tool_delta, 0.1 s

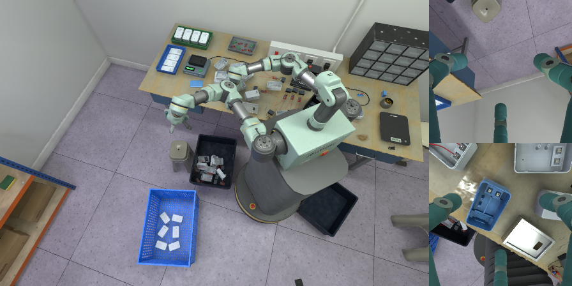R 96 1159 883, 3 98 21, 99 0 -12, 102, tips 0 -59 147, 51 30 147, -51 30 147. L -245 1031 591, -30 94 16, -22 9 -97, 88, tips 0 52 147, 45 -26 147, -45 -26 147. Base. Camera 1275, -2 91 41, 100 2 0

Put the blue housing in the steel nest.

R497493506501501495500t500500500i500500500m500500500 L500500499500500500501t500500500i500500500m500500500 B500500500
